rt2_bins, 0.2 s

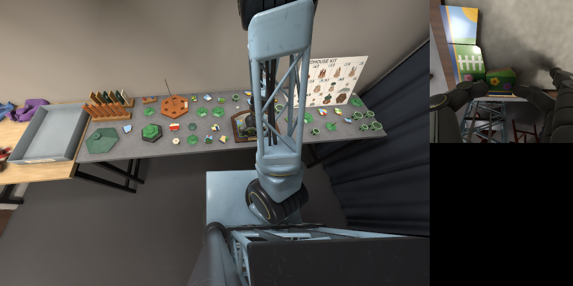R 454 -42 38, -7 -5 -100, 8 -100 5, 40, tips 0 -34 158, 30 97 175, 0 29 160, -30 97 175. Base. Head -2 63. Camera 4 202 802, 45 -1 -89, -3 -100 0

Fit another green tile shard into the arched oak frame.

0 128 128 125 128 128 128 213 128 128 128 128 128 128 128 128 128 128 128 128 128 128 128 128 128
